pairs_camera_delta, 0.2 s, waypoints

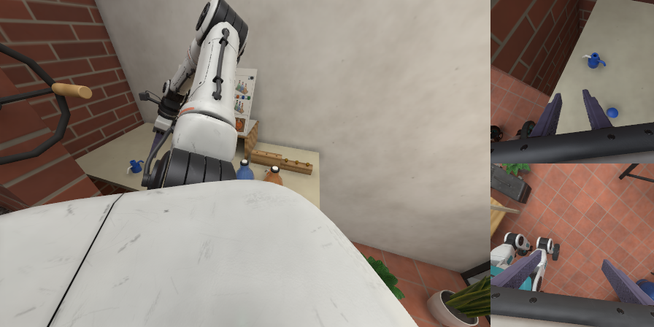R 257 428 -165, 0 78 62, 19 61 -77, 128. L -369 -52 672, -51 74 44, -19 -60 78, 44. Base. Head 79 38. Camera 532, 0 -78 -62

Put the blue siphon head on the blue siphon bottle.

R: position x=+0 y=+0 z=+0 rotation rx=-0.1 ry=+0.0 rz=+0.0 | L: position x=-54 y=+0 z=+26 rotation rx=+0.0 ry=-0.2 rz=+4.3 | base forward=+0 left=+0 turn_left=+0.0
